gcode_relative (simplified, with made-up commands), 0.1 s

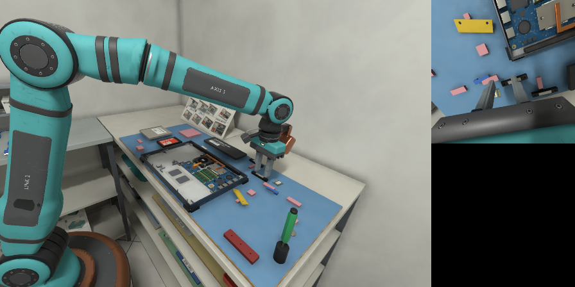R 765 -184 62, 0 0 -100, -7 100 0, 35. Camera 328 -593 431, 46 78 -43, 87 -49 5

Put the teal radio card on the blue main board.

G91 G1 X12.6 Y-7.3 Z-3.9 A0.2 B0.0 C-0.2 S34.6
